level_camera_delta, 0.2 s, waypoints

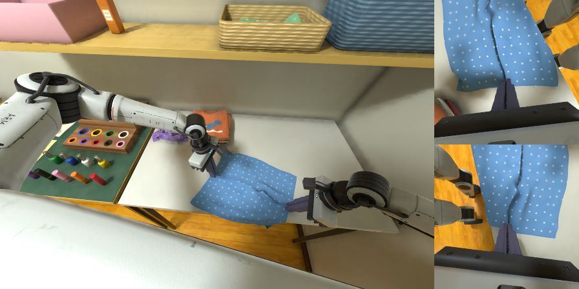R 265 555 145, -22 97 11, 44 0 90, 2. L -15 555 280, 19 98 -9, -44 0 -90, 2. Base. Head 14 52. Camera 1361, 0 79 62, 100 0 0

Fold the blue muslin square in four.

R501500500499500500499 L499500500500500500498 B500500500
